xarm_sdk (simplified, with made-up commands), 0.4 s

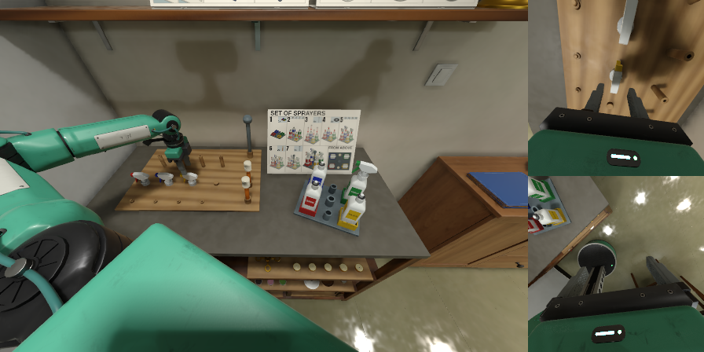R 452 -365 1293, 0 0 -100, 0 -100 0, 110. L 441 598 976, 0 0 -100, 88 48 -1, 44. Base. Head 29 46. Camera 124 40 1488, 61 34 -72, 49 -87 0
right.set_servo_cartesian([451.5, -365.4, 1293.3, 180.0, 0.1, 0.0])
right.set_gripper_position(850)
left.set_servo_cartesian([441.2, 597.9, 975.7, -179.7, 0.0, 118.6])
left.set_gripper_position(343)
base.move(0.0, 0.0, 0.0)
head.move(29.1, 45.8)

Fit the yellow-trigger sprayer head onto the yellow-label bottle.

right.set_servo_cartesian([451.7, -365.3, 1293.3, 180.1, 0.2, 0.0])
left.set_servo_cartesian([441.7, 597.6, 950.5, -179.7, 0.0, 118.6])
base.move(0.1, 0.0, 0.0)
